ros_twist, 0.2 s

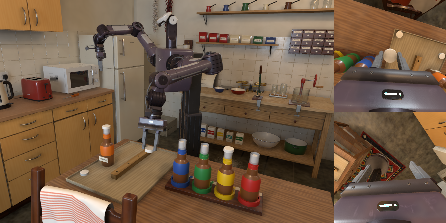R 487 -337 424, 0 0 -100, 0 -100 0, 110. L 374 641 214, 20 25 -95, 79 -61 0, 39. Base. Camera 613 1503 646, -33 -90 -29, -94 33 3

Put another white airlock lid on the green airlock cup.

right_twist: {linear: {x: 0.000, y: 0.000, z: 0.000}, angular: {x: 0.00, y: 0.00, z: 0.00}}
right_gripper: {position: 0.110}
left_twist: {linear: {x: -0.180, y: 0.069, z: 0.136}, angular: {x: 0.05, y: -0.04, z: 0.35}}
left_gripper: {position: 0.030}
cmd_vel: {linear: {x: 0.000, y: 0.000}, angular: {z: 0.00}}
